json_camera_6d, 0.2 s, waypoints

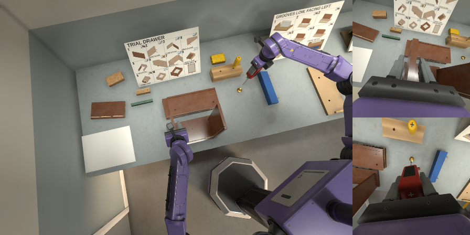R 403 -246 988, 1 24 97, 84 -53 12, 46. L -13 37 915, -15 -50 86, 97 -22 4, 40. Base. Camera 2008, -1 -24 -97
{"right": {"position": [0.403, -0.246, 0.988], "rotation": [-0.547, -0.812, 0.201, 0.837, -0.533, 0.123], "gripper": 0.046}, "left": {"position": [-0.013, 0.037, 0.915], "rotation": [-0.171, -0.839, -0.517, 0.974, -0.223, 0.040], "gripper": 0.040}, "base": [0.000, 0.000, 0.000]}

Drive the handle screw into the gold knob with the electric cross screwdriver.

{"right": {"position": [0.403, -0.246, 0.986], "rotation": [-0.547, -0.813, 0.201, 0.837, -0.533, 0.123], "gripper": 0.036}, "left": {"position": [-0.012, 0.038, 0.915], "rotation": [-0.171, -0.838, -0.518, 0.974, -0.224, 0.040], "gripper": 0.040}, "base": [0.000, 0.000, 0.000]}
